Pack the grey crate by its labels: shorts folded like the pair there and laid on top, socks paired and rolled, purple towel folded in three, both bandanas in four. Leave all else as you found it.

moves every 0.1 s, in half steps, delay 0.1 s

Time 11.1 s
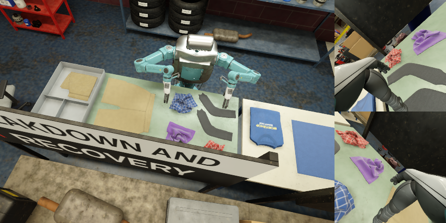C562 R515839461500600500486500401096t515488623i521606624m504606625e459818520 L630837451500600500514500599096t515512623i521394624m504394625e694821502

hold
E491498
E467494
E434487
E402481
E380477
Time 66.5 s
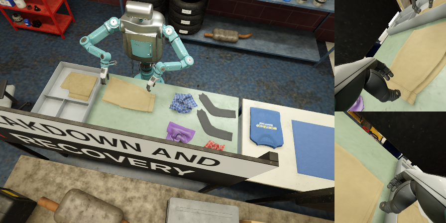C562 R382861511500600499464500407043t515518625i521576626m504576625e337824584 L481862495500600500566500575040t515481624i521426625m504426625e559834547

B503556437
B503560432
B504564428
B504567425
B504568423
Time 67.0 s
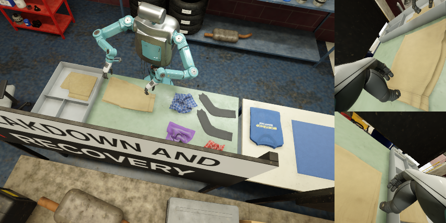C562 R386861527500600499441499419043t515518625i521576626m504576625e361824607 L478862486500600500583500556040t515481624i521426625m504426625e567834517

B505569422
B505568423
B505567424
B504564427
B503561431
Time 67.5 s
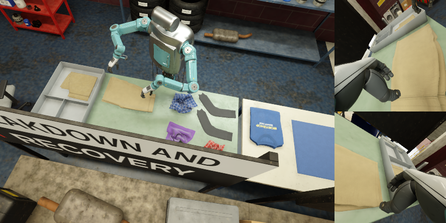C562 R397861542500600499420499440043t515518625i521576626m504576625e396824627 L472862476500600500596500529040t515481624i521426625m504426625e566834479

B503557436
B503552441
B502546448
B501539455
B501532463
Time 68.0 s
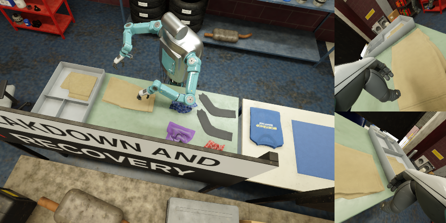C562 R407861551500600500408500460043t515518625i521576626m504576625e427824634 L466862469500600501600500506040t515481624i521426625m504426625e557834450

B501525472
B500517481
B500509490
hold
hold
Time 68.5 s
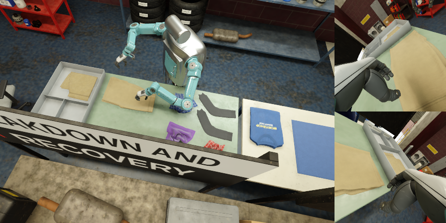C562 R411861554500600500405500468043t515518625i521576626m504576625e440824635 L463862468500600501600500498040t515481624i521426625m504426625e552834439

hold
hold
hold
E508497
E526490
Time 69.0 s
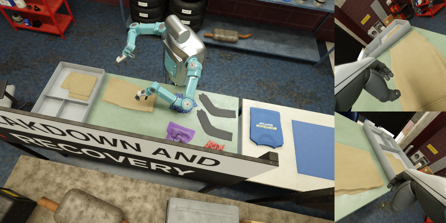C562 R411861554500600500405500468043t515518625i521576626m504576625e440824635 L463862468500600500600500498040t515481624i521426625m504426625e552834439

E544483
E547481
hold
hold
hold
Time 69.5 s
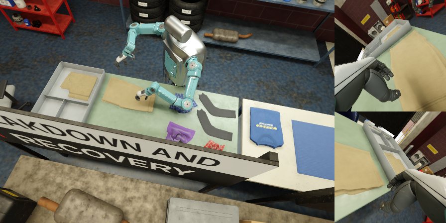C562 R411861554500600500405500468043t515518625i521576626m504576625e440824635 L463862468500600500600500498040t515481624i521426625m504426625e552834439

hold
hold
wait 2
R513500488500498500500 L504504498
R529502473 L507506495
R547502456500496500500 L511510491500502500500
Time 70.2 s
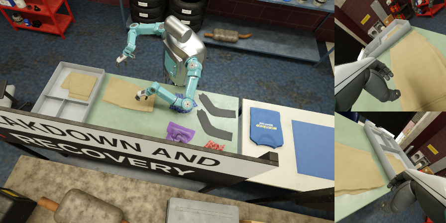C562 R413861552500600500406500467043t515518625i521576626m504576625e440825634 L464863468500600500600500498040t515481624i521426625m504426625e552834439

R557504447500494500500 L514514491
R564506442500492500500 L514516491500504500500
R566508440500492500500 L514514491
R567508439500494500500e497516431 L514514491500502500500
R566510440500494500500 L515516489500502500500
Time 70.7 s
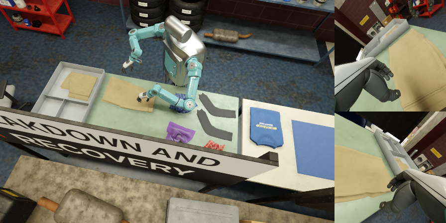C562 R429862538500600500408500462043t515518625i521576626m504576625e439830620 L467866465500600500600500496040t515481624i521426625m504426625e557834438

R564510439500494500500 L514516491
R564512439501494498500 L512516492500502500500
R564512439501494498500 L514516491498504499500
R566512440500494500500 L514514491
R567514439500494500500e519512426 L512514492500502500500
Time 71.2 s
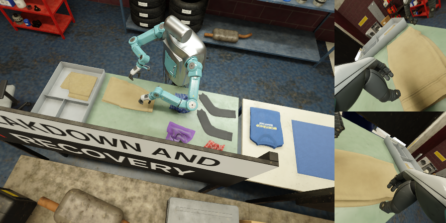C562 R446865522500600500410500457043t515518625i521576626m504576625e441835600 L471870463500600500600500493040t515481624i521426625m504426625e562834438

R567516436e523508425 L512512492
R565518435500496500500e523498425 L512512492500502500500
R567520436498494499500e524490428 L512512492500502500500
R564522439498494499500e530496433 L512514492500502500500
R563524441500496500500e537506437 L511514494500502500500
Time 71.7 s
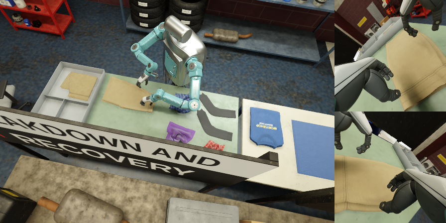C562 R464870505500600500412500453043t515518625i521576626m504576625e447835580 L474874461500600500600500492040t515481624i521426625m504426625e566834437

R560528444500496500500e543510442 L511518494500502500500
R556532448499494502500e536500449 L511522494500502500500t500501500
R549540453e528488453 L510530495500502500500
R541548459498496499500i500499500m500499500e527490460 L508538497500502500500i500499500m500499500
R532548470 L508542497500502500500
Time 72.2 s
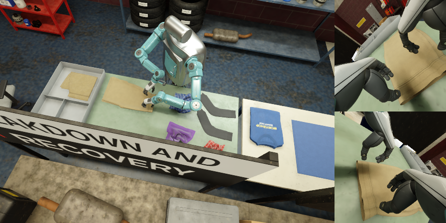C562 R478879492499600500414500449043t515518625i521576626m504576625e457835565 L477880459500600500600500490040t515481624i521426625m504426625e570834438

R523540480 L505534497
R511524491 L503522500
R503508497
hold
hold
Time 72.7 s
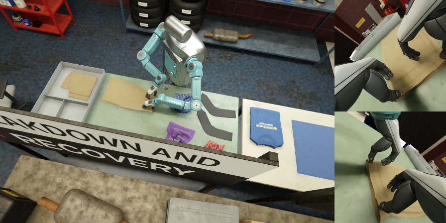C562 R482886488500600500414500449042t515518625i521575626m504575625e462837561 L478886459500600500599500489041t515481624i521425625m504425625e572836439

hold
R498502499 L500502500
R497508500 L497508500
R496516499 L496516502
R494522498 L494522500
R494522498 L494522500
R493522499502498501500 L494520500
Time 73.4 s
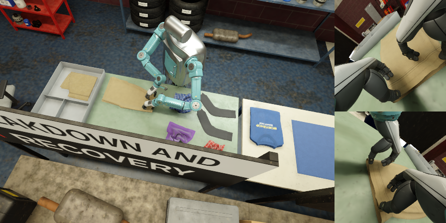C562 R481889488500600500414500449042t515518625i521575626m504575625e462838562 L477889459500600500599500489041t515481624i521425625m504425625e571838439

R493520499 L494520500
R496516499 L497516500
R500512500t500501500m500501500 L500512500
R499510502 L500512500
R499508502500500500500
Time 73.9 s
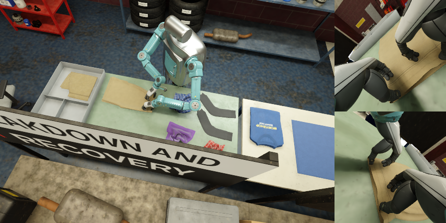C562 R481892487500600500415500448042t515517624i521575626m504575625e463839562 L476892459499600500599501489041t515481624i521425625m504426625e570839440

Lm500498501
Rt500502500i500501500
R497506500 L501508498i500498501
Rt500503500i500498500m500498500 Lt500498500i500500501m500500501
Rt501509499i500494499 Lt501492499i500504499m500501500
Rt501518497i500488498m500494499 Lt501482497i500510498m500505499
Rt502524494i500484496m500492498 Lt502478495i500514497m500507499
R500506500t502521494i499485497m500492498 Lt501481495i500513497m500507499
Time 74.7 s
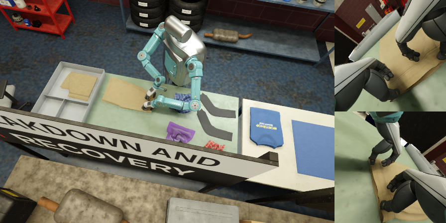C562 R480892487500600500415500448032t515524624i521571625m504572625e462839562 L475893459499600500599501489031t516475623i521429625m504428624e570839440

R502506501t501511497i499491498m500494499 Lt501487496i499511497m500506499
R502506501t500500501i500496500m500497500 Lt500498500i500505499m500503500
Rt499495503i500498501 L505508497t499504502i500502500m500501501
Rt499494503i500499501m500499501 Lt499506503i500500501
R502508501t499494502 Lt499506502m500500501
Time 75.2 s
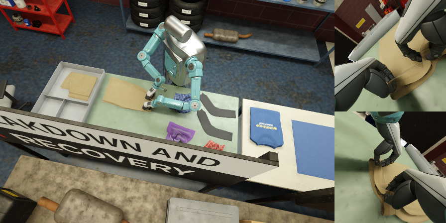C562 R480892487499600500415499448010t517539621i521562624m504565624e463839562 L475893459499600500599501489009t516461621i521438623m504435623e570840441

Rm500498501 L503510497t499505502i500499501m500500501
Rt499495501i500501500m500499500 Lt499505501i500498501m500499501
Rt499492502i500504501m500502501 Lt499507501i500496501m500497501
Rt499490502i500506501m500504500 Lt500508502i500494502m500496502
R500508503i500506501 Lt500507502i500493502
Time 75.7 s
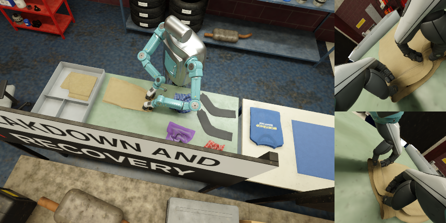C562 R480892487499600499415499448016t516533623i521563625m504566625e463839562 L475893459499600500599501489018t515469623i521437624m504435624e570840441

Rt500491502i500506501 L503510497t500506502i500493502m499496502
R499508502t500494502i500503501m500499501 L503510497t500500501i500497501m500498501
Rt500497501i500501500m500501500 Lt500499500m500499501
Rt500504499i500496499m500499500 L503510497i501497501
Rt500510498i500493498m500497499
R499506502t501513497i500491498m500496499 L503508497t500497500i500500501m500501501
R499506502t502521493i500486496m500493498 Lt500494498i500502499
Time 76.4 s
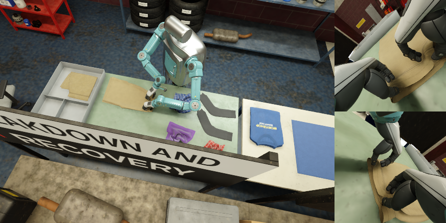C562 R480892487500600500415500448019t515531623i521565625m504567625e462839562 L475892459499600500599501489023t515473625i521435625m505434625e570839440

Rt503524490i499482494m500491497 Lt501485496i500508498m500504499
R502508501t502516493i499486495m500493498 Lt502478493i499513496m500507498
Rt500507497i499490497m500496499 L503508497500500497500t501483494i499511497m500505498
Rt500502499i500493498m500498500 L503508497t501491497i499507498
R500508503t499499501i500495499m500499500 Lt500496499i500503499m500501500
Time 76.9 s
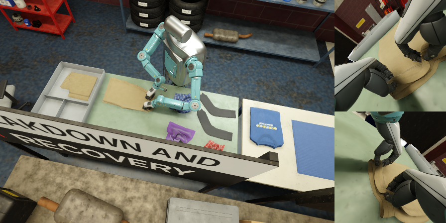C562 R480892487499600499415499448002t517544620i521559624m504562624e463839562 L475893460499600500599501489004t516459621i521442624m505439623e570839440

Rt499497502i500497500 Lt500500501i500501500m500500501
Rm500499500 L504510495t500498500i500502500
Lt500494498i500505499m500502500
Rt500502500i500496499m500498500 Lt500491497i500507498m500503499
Rt501510497i499490497m500495499 Lt502482492i499512495m500506498
Rt502518492i499485494m501492497 Lt502477489i499516493m500508497
Rt503525487i499480491m501490496 Lt503474487i499518492m500509497
Rt503526486i499479490m501490495 Li499518492
Rm500490496 Lt503474486i499519492m500508497
